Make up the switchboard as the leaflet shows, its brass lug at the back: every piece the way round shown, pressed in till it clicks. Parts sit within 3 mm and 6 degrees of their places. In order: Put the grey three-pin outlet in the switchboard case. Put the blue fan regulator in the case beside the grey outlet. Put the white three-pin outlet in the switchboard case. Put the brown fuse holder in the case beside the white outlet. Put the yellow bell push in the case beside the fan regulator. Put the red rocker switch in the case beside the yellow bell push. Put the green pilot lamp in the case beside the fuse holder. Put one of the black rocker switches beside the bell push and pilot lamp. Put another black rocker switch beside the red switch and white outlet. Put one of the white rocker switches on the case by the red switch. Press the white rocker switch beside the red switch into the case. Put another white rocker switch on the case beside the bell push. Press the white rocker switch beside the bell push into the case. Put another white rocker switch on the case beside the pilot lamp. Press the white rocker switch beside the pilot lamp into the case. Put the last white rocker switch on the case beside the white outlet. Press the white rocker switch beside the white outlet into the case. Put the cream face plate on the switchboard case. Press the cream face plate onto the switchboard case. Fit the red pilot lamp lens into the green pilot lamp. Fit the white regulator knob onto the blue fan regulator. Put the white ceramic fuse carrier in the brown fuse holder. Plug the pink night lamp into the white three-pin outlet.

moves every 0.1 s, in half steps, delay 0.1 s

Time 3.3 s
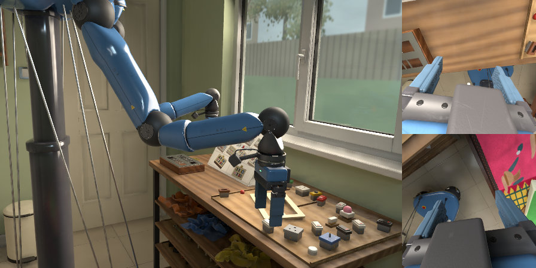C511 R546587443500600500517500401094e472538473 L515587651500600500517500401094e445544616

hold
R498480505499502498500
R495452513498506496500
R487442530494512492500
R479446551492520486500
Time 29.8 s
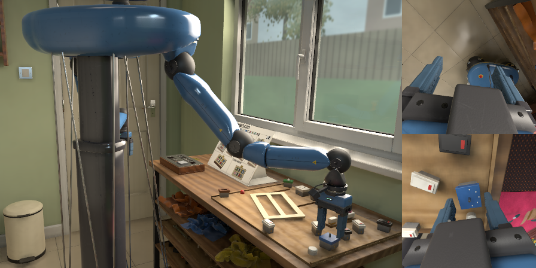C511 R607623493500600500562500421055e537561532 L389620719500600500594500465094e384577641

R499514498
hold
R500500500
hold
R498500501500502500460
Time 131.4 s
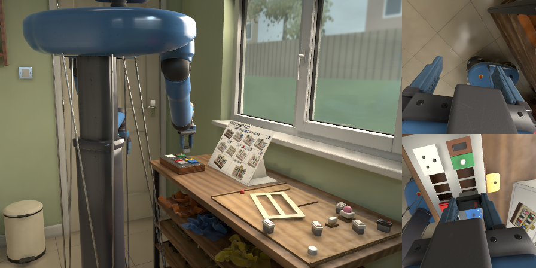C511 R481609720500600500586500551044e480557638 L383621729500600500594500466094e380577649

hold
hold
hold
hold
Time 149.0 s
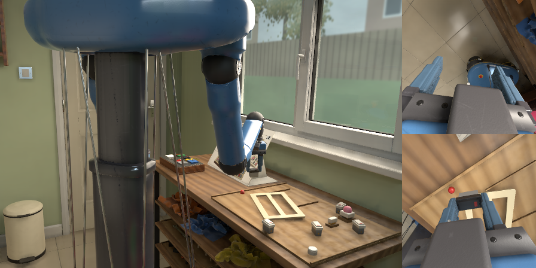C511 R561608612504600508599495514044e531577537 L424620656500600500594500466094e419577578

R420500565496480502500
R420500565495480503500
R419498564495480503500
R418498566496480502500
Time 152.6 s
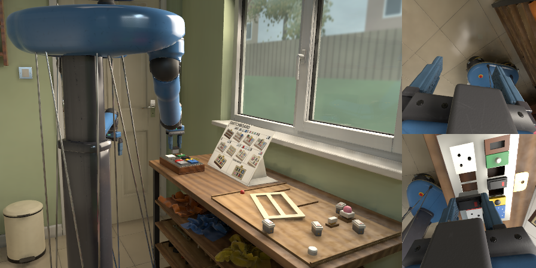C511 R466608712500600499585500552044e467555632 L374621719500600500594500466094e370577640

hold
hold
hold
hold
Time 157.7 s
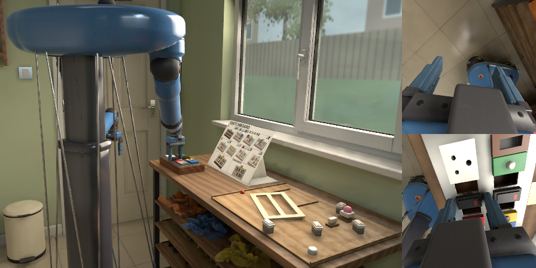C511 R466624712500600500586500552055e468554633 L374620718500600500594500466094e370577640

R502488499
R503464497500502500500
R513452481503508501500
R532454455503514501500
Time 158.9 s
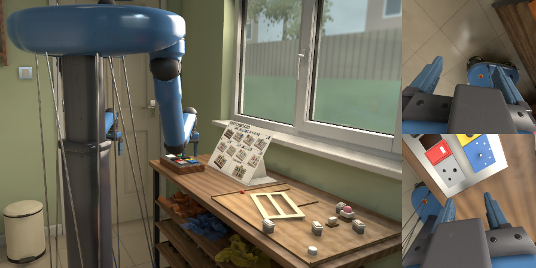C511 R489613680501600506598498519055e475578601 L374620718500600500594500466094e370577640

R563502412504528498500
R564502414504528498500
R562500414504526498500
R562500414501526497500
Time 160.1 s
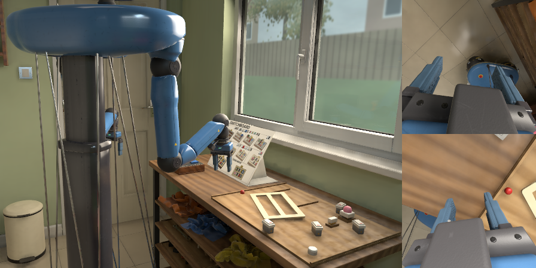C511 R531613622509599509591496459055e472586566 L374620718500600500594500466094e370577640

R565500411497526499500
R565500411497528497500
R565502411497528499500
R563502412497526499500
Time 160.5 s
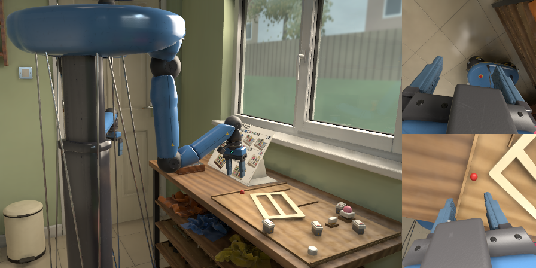C511 R545613602511599506580495440055e473586565 L374620718500600500594500466094e370577640

R564500409497528499500
R564500409497528499500
R565500411498526501500
R563500412496526502500
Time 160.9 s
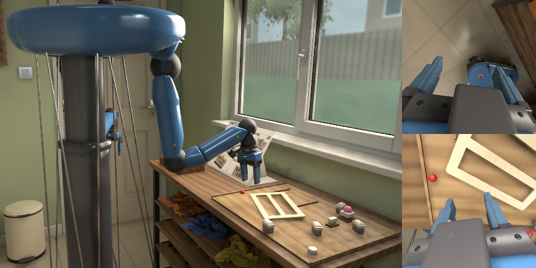C511 R559613582512599503566494425055e479586566 L374620718500600500594500466094e370577640

R562500410497528503500
R562500410499528503500
R563498412499528503500
R563498412500526504500
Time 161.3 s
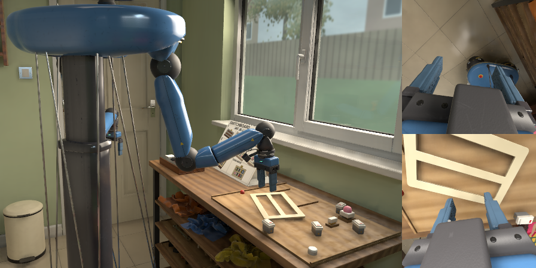C511 R572613563510600500549495413055e492583563 L374620718500600500594500466094e370577640

R563498412500526504500
R563500412500528504500
R561500413500528504500
R559498413500526504500
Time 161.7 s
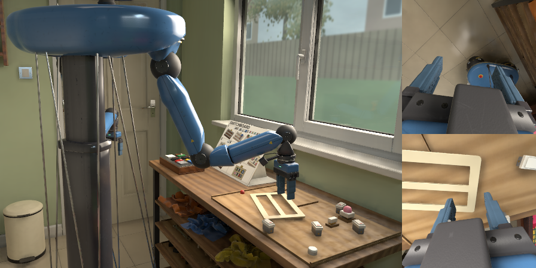C511 R586613543506600499531498405055e507578557 L374620718500600500594500466094e370577640

R558500416500526504500
R556502421500524504500
R550504431501520502500
R540508444501516502500
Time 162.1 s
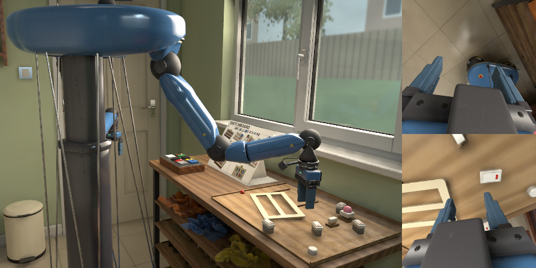C511 R598613525501600499511499401055e522567548 L374620718500600500594500466094e370577640

R525508462501512502500
R510504484
hold
R501498502
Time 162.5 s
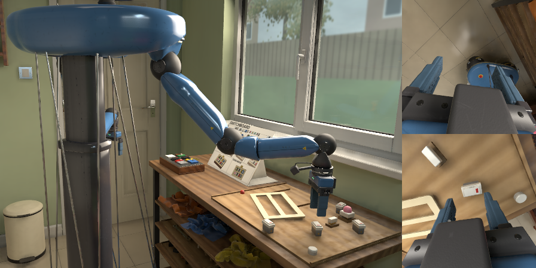C511 R604615516499600500503500400055e529560542 L374620718500600500594500466094e370577640

hold
hold
R501520493500498500500
R501538488500494500500
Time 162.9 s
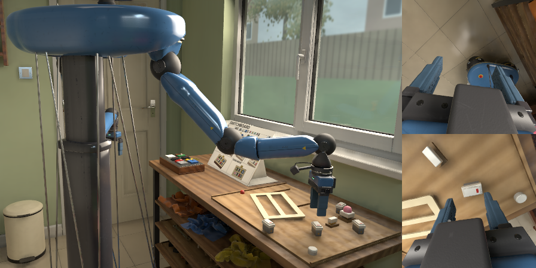C511 R604615516500600500503500400055e529561543 L374620718500600500594500466094e370577640

R499542494
R499538498
R500534500
R500526500
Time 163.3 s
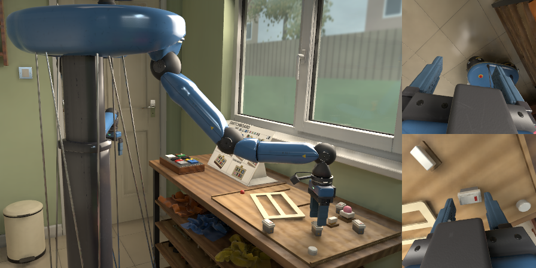C511 R604624515500600500505500400055e529560542 L374620718500600500594500466094e370577640

R500516500
hold
hold
hold
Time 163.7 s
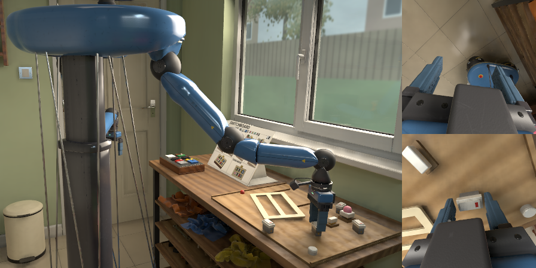C511 R604628515500600500505500400055e530559542 L374620718500600500594500466094e370577640

R500498500500500500460
R500498500500500500460
R500500500500500500460
hold
R500500500500500500460
R500500500500500500490
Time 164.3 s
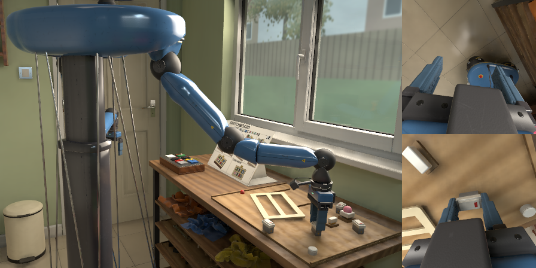C511 R604628515500600500505500400044e530559542 L374620718500600500594500466094e370577640

R500496500500500500490
R500476500499500498490
R499452503497498495500
R490436516497494495500
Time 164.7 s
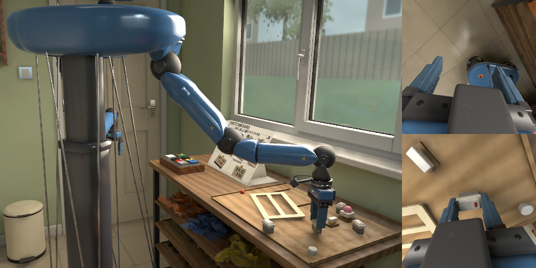C511 R604624515501600499505499400044e529560542 L374620718500600500594500466094e370577640

R478430530498490496500
R465440549498486496500
R455458565498480496500
R447478577498476496500
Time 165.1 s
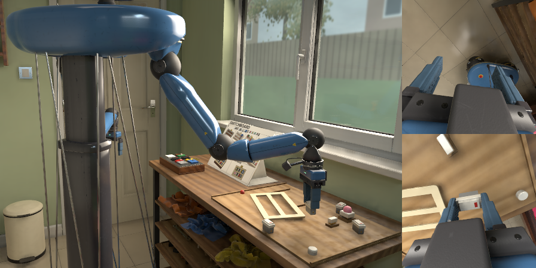C511 R599610523506600498515497401044e522567546 L374620718500600500594500466094e370577640

R444490583497474495500
R441498587499474494500
R439500587499474494500
R439502587499474494500
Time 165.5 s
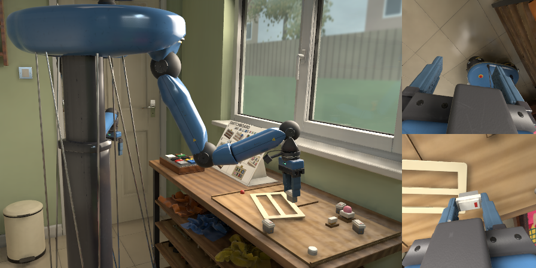C511 R586608542511599498533494406044e508577556 L374620718500600500594500466094e370577640

R439502587499472494500
R441502587500472496500
R442502588500472496500
R440500589500474496500
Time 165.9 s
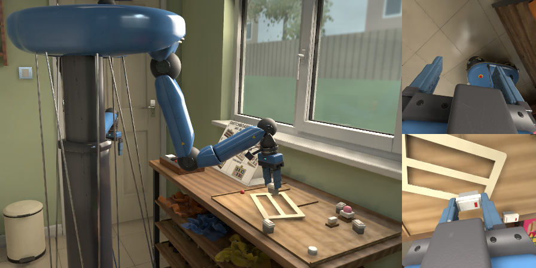C511 R573608561516599499551491415044e492583562 L374620718500600500594500466094e370577640

R440500589501474497500
R439502587502472499500
R439502587503472501500
R439500587503474501500
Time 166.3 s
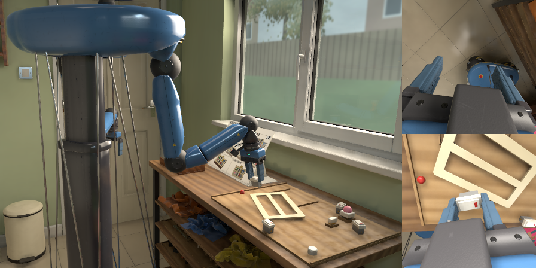C511 R559608580518598503568489427044e479586565 L374620718500600500594500466094e370577640

R440500589502474499500
R438502590502472499500
R438502590503472501500
R439500587503472503500
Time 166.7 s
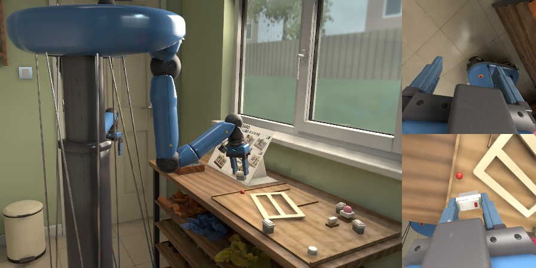C511 R546608600518598507581489442044e471586565 L374620718500600500594500466094e370577640

R439500587503472503500
R438502590503472503500
R438502590503474503500
R438500590502474504500
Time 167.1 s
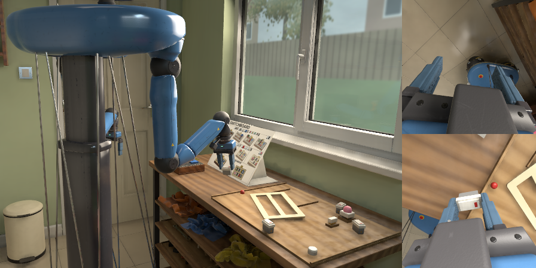C511 R532609619515598512591491461044e470586564 L374620718500600500594500466094e370577640

R438500590501472502500
R437500588501472502500
R437500588502472504500
R437500588500474504500
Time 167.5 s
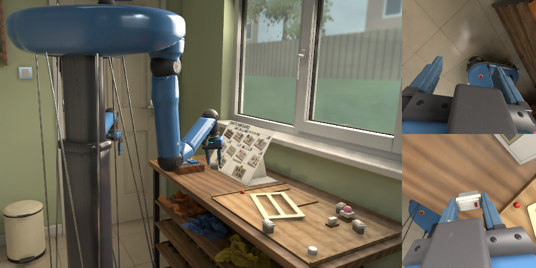C511 R518608639511598515598492480044e472586569 L374620718500600500594500466094e370577640

R438500590499474503500
R438500590498472501500
R437500588498472501500
R436500586497472503500
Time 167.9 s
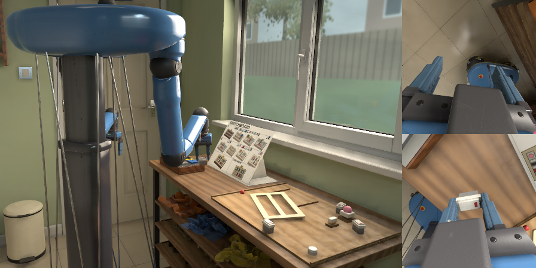C511 R504609658507599515600493501044e475585580 L374620718500600500594500466094e370577640

R437500588495474503500
R439500587494474501500
R439498587495472503500
R438498586495472503500
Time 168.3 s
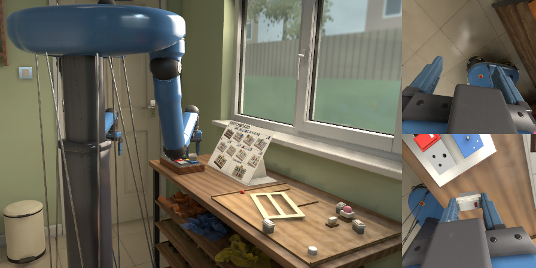C511 R490609677503599511598495521044e475580595 L374620718500600500594500466094e370577640

R437500584494474501500
R441500582493474499500
R445502578494476501500
R449506572494478501500
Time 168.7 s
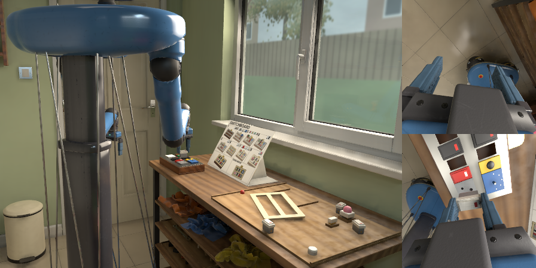C511 R477609695501600506591497541044e472572613 L374620718500600500594500466094e370577640

R455512560494482501500
R471520538494488501500
R490526516496494500500
R498518505
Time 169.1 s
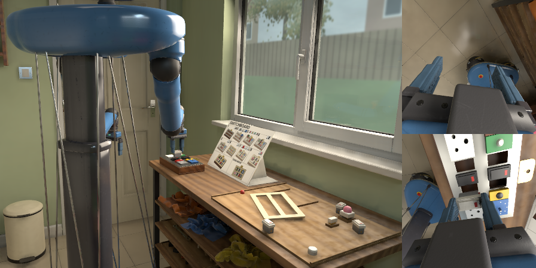C511 R469613706500600500586500551044e469562626 L374620718500600500594500466094e370577640

hold
hold
hold
R502510499498500501500
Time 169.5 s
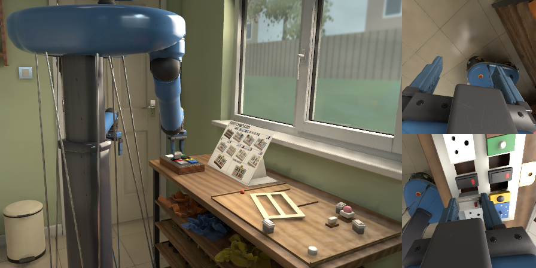C511 R469615706500600500586500552044e469561627 L374620718500600500594500466094e370577640

R502518499
R503518501
R500516500
R500516500
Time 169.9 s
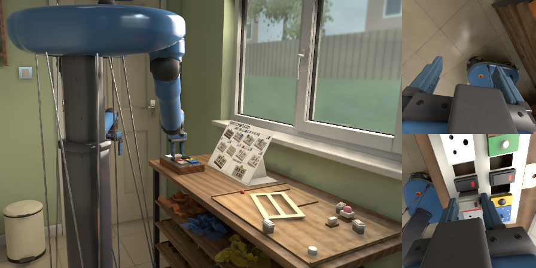C511 R469618707500600499586501552044e469560627 L374620718500600500594500466094e370577640

R500516500
R499516498
R501516497
R501512497
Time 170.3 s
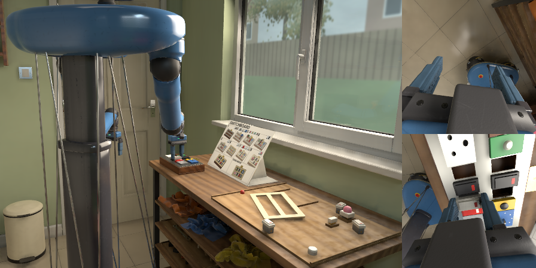C511 R469621707500600500586500552044e469560627 L374620718500600500594500466094e370577640

hold
hold
R501502497500500500514
R501502497500500500507
hold
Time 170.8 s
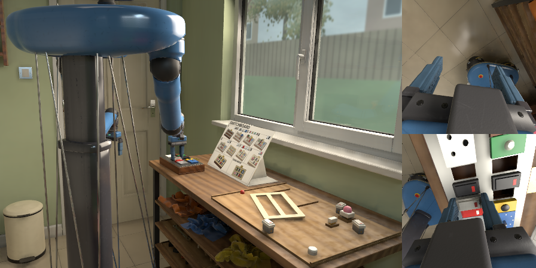C511 R469622707500600500586500552044e469561627 L374620718500600500594500466094e370577640

hold
hold
hold
R500496500
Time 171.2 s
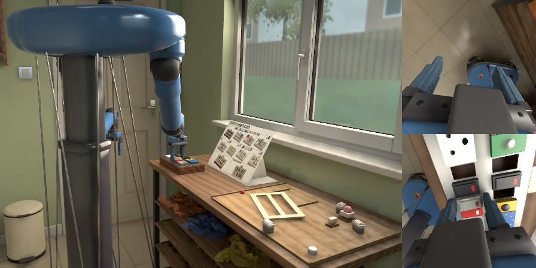C511 R469623706500600500586500552051e469561627 L374620718500600500594500466094e370577640

R500484500
R499474498
R499480498
hold
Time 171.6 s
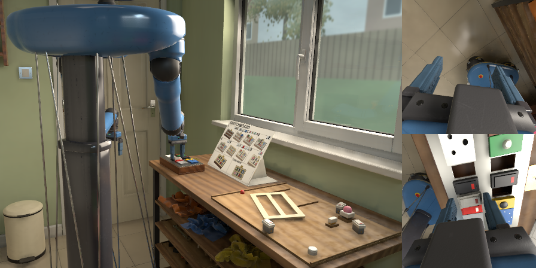C511 R469620706500600500586500552051e469561627 L374620718500600500594500466094e370577640

hold
hold
R500500500500500500467
hold
hold
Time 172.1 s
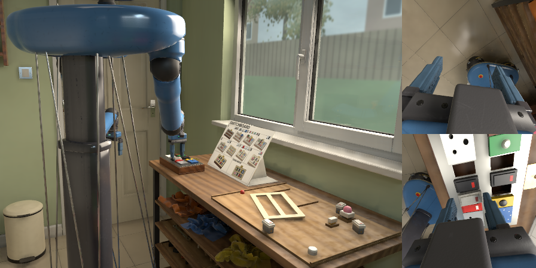C511 R469619706500600500586500552050e469561627 L374620718500600500594500466094e370577640

hold
hold
hold
R500506500
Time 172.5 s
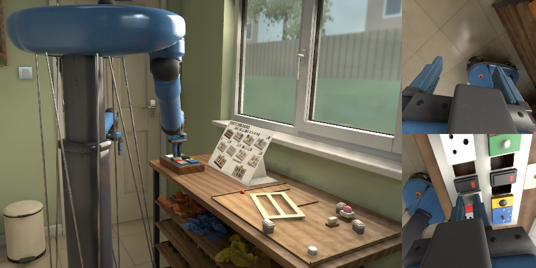C511 R469619706500600500586500552018e469561627 L374620718500600500594500466094e370577640

R500516500
R499522498
R502524499
R502526499
